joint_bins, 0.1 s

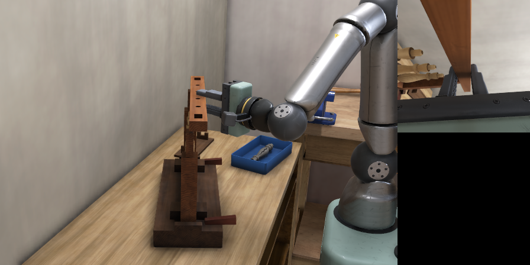R joints -8 3 49 128 -97 84 40, 441 205 274, 92 -40 -1, 1 0 100, 21. Torso joints 247. Base. Camera 135 1178 568, 29 -89 -34, -95 -31 2

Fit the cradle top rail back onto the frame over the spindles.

127 133 127 126 124 131 129 0 128 128 128 128
